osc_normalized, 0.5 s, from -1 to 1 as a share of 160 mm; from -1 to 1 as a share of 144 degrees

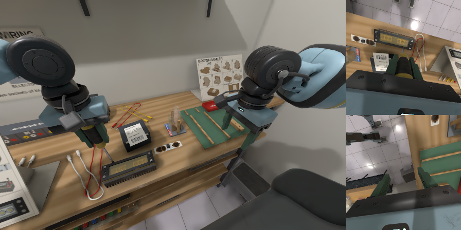R 350 -300 191, -1 0 -100, 100 0 -1, 75. L 460 90 213, 0 -1 -100, -2 100 -1, 29. Base. Head -21 39. Camera 194 -31 471, 72 -28 -63, -36 -93 0

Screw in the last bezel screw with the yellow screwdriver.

[0.000, 0.000, 0.000, 0.000, 0.000, 0.000, -0.36, 0.045, 0.175, -0.014, 0.000, 0.000, 0.412, 1.00, 0.000, 0.000, 0.000, 0.000, 0.000]
